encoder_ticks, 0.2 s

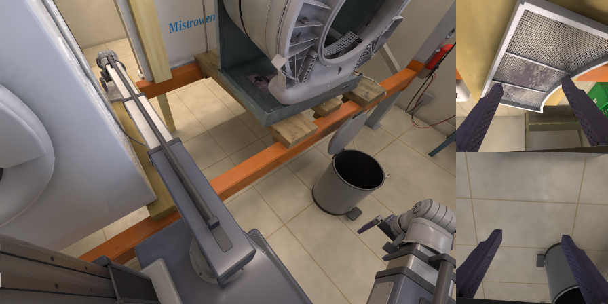R joints -15 30 2 0 -90 17, 468 -61 555, 0 0 -100, 5 100 0, 80. L joints 90 220 224 -7 -57 12, 30 1143 593, -9 54 -84, -98 -18 0, 80. Torso joints 303. Camera 1 62 1245, 34 50 -80, 83 -56 0
1882,30,2,2047,1025,2246,80,3070,220,224,1973,1395,2189,80,303

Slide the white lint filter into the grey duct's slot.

1880,30,2,2046,1024,2247,80,3063,222,226,1951,1380,2235,80,303
